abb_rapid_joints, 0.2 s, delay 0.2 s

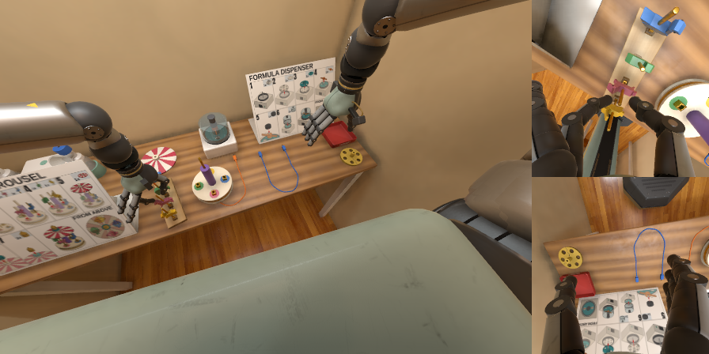R joints -29 137 26 120 -58 27 61, 458 -322 267, 0 0 -100, 0 100 0, 126, tips 0 -75 145, 23 74 147, 0 74 147, -23 74 147. L joints 112 42 -130 112 -66 7 -80, 469 272 116, -6 7 -100, 57 -82 -9, 23, tips 0 22 144, 23 -103 129, 0 -19 146, -23 -101 131. Torso joints 719. Base. Camera 120 -19 670, 50 -14 -86, -27 -96 0
T_ROB_R: MoveAbsJ [-29.1,136.7,25.7,120.1,-57.7,27.4,60.7], vmax, fine, tool0;
T_ROB_R: g_MoveTo 126.1;
T_ROB_R: Set_thumb [0.0,-75.3,145.1];
T_ROB_R: Set_index [23.0,73.6,146.7];
T_ROB_R: Set_middle [0.0,73.7,146.7];
T_ROB_R: Set_ring [-23.0,73.7,146.7];
T_ROB_L: MoveAbsJ [111.8,42.4,-129.7,112.0,-66.5,7.2,-80.2], vmax, fine, tool0;
T_ROB_L: g_MoveTo 23.3;
T_ROB_L: Set_thumb [0.0,21.7,144.4];
T_ROB_L: Set_index [23.0,-102.6,128.9];
T_ROB_L: Set_middle [0.0,-19.3,146.3];
T_ROB_L: Set_ring [-23.0,-100.8,130.8];
Set_torso [718.7];
Set_base [0.0,0.0,0.0];

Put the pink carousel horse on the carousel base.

T_ROB_L: g_MoveTo 12.3;
T_ROB_L: Set_thumb [0.0,16.4,144.4];
T_ROB_L: Set_index [23.0,-102.8,129.2];
T_ROB_L: Set_middle [0.0,-14.0,146.3];
T_ROB_L: Set_ring [-23.0,-102.9,129.4];
Set_base [0.0,-0.1,0.0];
